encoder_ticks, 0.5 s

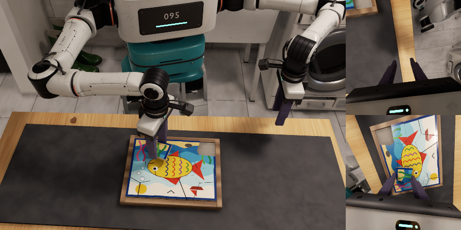R joints 89 29 -78 94 -90 102 13, 471 -115 76, 0 -1 -100, 79 -61 0, 53. L joints 99 57 -89 106 -83 96 -55, 441 275 82, 0 0 -100, -97 26 0, 48. Torso joints 357. Base. Camera 1055 -203 916, -63 14 -76, 22 97 0
3060,2374,1160,3118,1024,3208,2196,53,3173,2697,1032,3260,1104,3144,1423,48,357,0,0,2048

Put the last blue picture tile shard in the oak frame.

3070,2140,1135,2947,998,3180,2099,43,3173,2712,1033,3263,1103,3149,1412,48,357,0,0,2048
